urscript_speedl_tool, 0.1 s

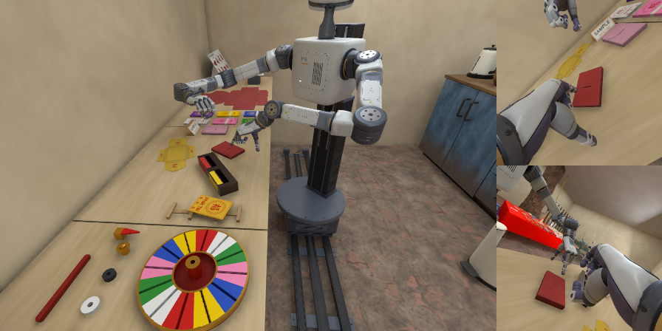R -182 385 1023, 46 77 -45, 55 -64 -54, 18, tips 17 24 106, 17 70 108, 6 44 74, -10 40 66, -21 39 59. L -34 478 901, -15 99 4, 96 15 -22, 72, tips 15 12 123, 15 -106 124, 6 -43 74, -10 -40 66, -22 -39 60. Base. Camera 525, -2 54 84, 100 4 0

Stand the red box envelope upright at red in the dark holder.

speedl(in_tool([0.000, 0.000, 0.000, 0.00, 0.00, 0.00]), a=5) # right
rq_move(207) # right
set_thumb([0.000, 0.000, 0.000]) # right
set_index([0.000, 0.000, 0.000]) # right
set_middle([0.000, 0.000, 0.000]) # right
set_ring([0.000, 0.000, 0.000]) # right
set_little([0.000, 0.000, 0.000]) # right
speedl(in_tool([0.036, -0.067, -0.001, -0.16, -0.08, -1.36]), a=5) # left
rq_move(64) # left
set_thumb([0.000, 0.000, 0.000]) # left
set_index([0.000, 0.000, 0.000]) # left
set_middle([0.000, 0.000, 0.000]) # left
set_ring([0.000, 0.000, 0.000]) # left
set_little([0.000, 0.000, 0.000]) # left
set_base([0.000, 0.000, 0.00])
